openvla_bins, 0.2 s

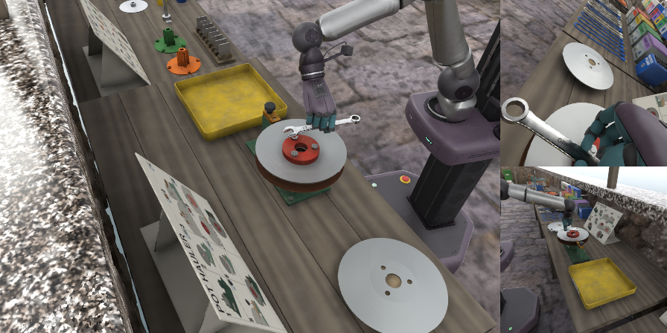R 191 -103 1085, 2 67 74, 28 71 -65, 5, tips 18 30 107, 19 58 109, 7 44 66, -10 42 59, -21 40 53. Base. Camera 1674, 1 -68 -73

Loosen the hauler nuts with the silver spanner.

129 139 118 128 148 148 0 128 128 128 128 128 128 128 128 128 128 128 128 128 128 128 128 128 128
